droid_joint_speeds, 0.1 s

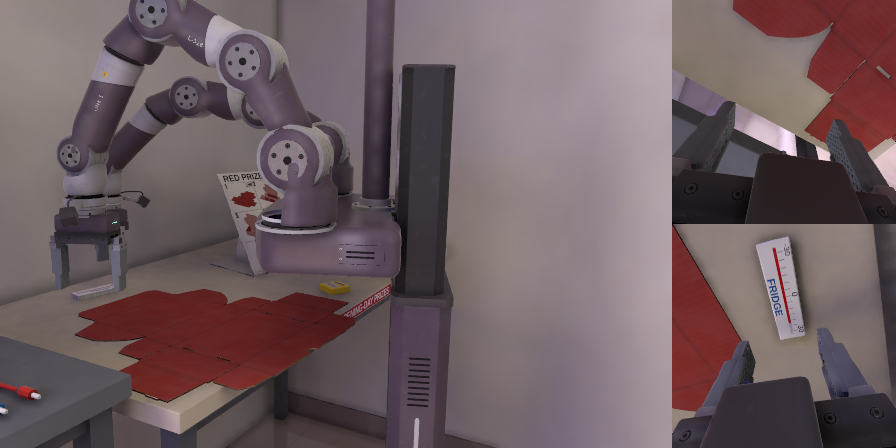R joints 2 59 12 62 0 48 -58, 579 -212 83, -1 0 -100, 83 -56 -1, 65. L joints -5 26 24 102 -1 28 -84, 430 159 137, -1 0 -100, -100 0 1, 94. Torso joints 723. Base. Camera -91 1110 435, 9 -98 -18, -99 -10 2

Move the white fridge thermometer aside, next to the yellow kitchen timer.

[-0.07, 0.21, -0.07, -0.20, 0.00, 0.05, 0.07, 0.31, 0.00, 0.00, 0.00, 0.00, 0.00, 0.00, 0.00, 0.00, -0.001, 0.000, 0.000, 0.00]
